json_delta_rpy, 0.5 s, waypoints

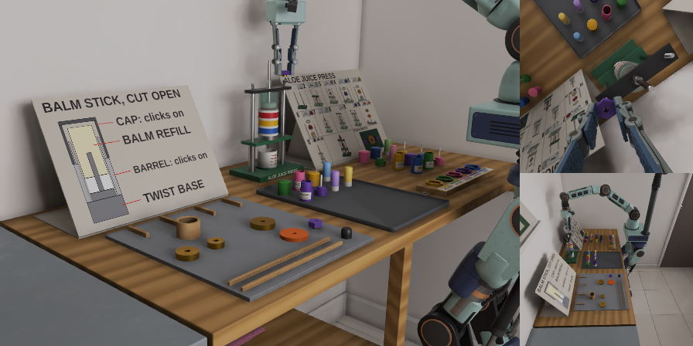R 656 135 298, 0 0 -100, 38 92 0, 27. Base. Camera -426 1430 441, 65 -72 -26, -74 -67 1

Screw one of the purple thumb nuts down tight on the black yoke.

{"arm": {"position": {"x": -0.2, "y": 0.0, "z": -8.5}, "rotation": {"roll": 0.1, "pitch": -0.1, "yaw": -0.1}, "grip": 0.16}, "base": {"forward": 0.1, "left": 0.0, "turn_left": 0.0}}
